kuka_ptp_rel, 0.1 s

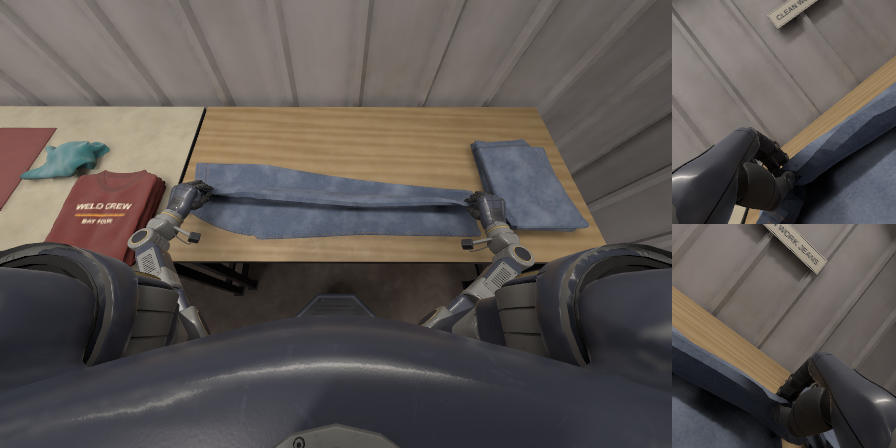R joints 93 5 -40 72 88 -52 -98, 465 -445 882, 65 0 -76, 76 0 65, 1, tips 15 35 125, 20 51 126, 5 51 126, -13 47 122, -27 49 109. L joints 89 22 -54 59 105 -53 -102, 499 438 879, 63 -14 -76, -74 17 -64, 0, tips 19 -47 120, 22 -62 126, 3 -57 126, -13 -52 122, -28 -54 110. Torso joints 699. Base. Head 0 66. Camera 92 1 1537, 41 0 -91, 0 -100 0

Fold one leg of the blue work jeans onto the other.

R: PTP_REL {A1 0.39, A2 -0.19, A3 0.54, A4 -0.96, A5 1.07, A6 -1.07, A7 -1.74}
R: GRIP(0.4)
L: PTP_REL {A1 -0.28, A2 0.15, A3 0.52, A4 -1.23, A5 1.07, A6 -1.19, A7 -1.47}
L: SET_index({index_x 0.0, index_y 1.1, index_z -0.2})
